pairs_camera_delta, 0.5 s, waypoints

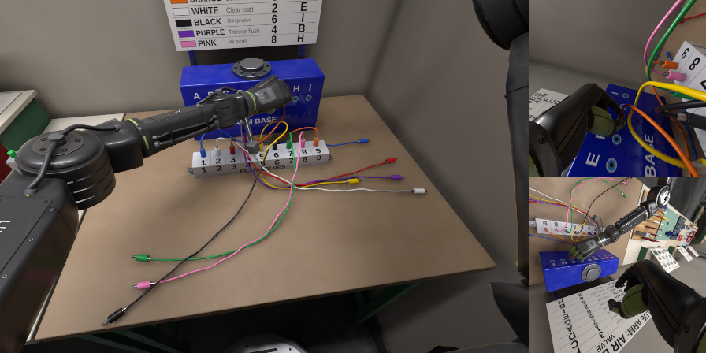R 75 -394 383, -10 -20 98, -68 73 8, 15, tips 15 26 124, 15 68 125, 6 44 74, -10 40 66, -22 39 60. L 50 -209 681, 24 -18 95, -86 41 30, 1, tips 16 -36 124, 17 -58 126, 7 -45 62, -10 -43 56, -22 -42 50. Base. Head -8 49. Camera 505, 0 -66 -75

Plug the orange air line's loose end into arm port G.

R: position x=+1 y=+1 z=+0 rotation rx=+0.0 ry=+0.1 rz=+0.0 grip=-1 thumb thumb_x=+0 thumb_y=-1 thumb_z=+0 index index_x=+0 index_y=+0 index_z=+0 middle middle_x=+0 middle_y=+0 middle_z=+0 ring ring_x=+0 ring_y=+0 ring_z=+0 little little_x=+0 little_y=+0 little_z=+0 | L: position x=-9 y=-12 z=+15 rotation rx=+0.0 ry=-0.2 rz=-0.1 grip=-1 thumb thumb_x=+3 thumb_y=-28 thumb_z=-12 index index_x=+4 index_y=+28 index_z=-13 middle middle_x=+0 middle_y=+1 middle_z=+1 ring ring_x=+0 ring_y=+0 ring_z=+0 little little_x=+1 little_y=+0 little_z=+0 | base forward=+0 left=+0 turn_left=+0.0
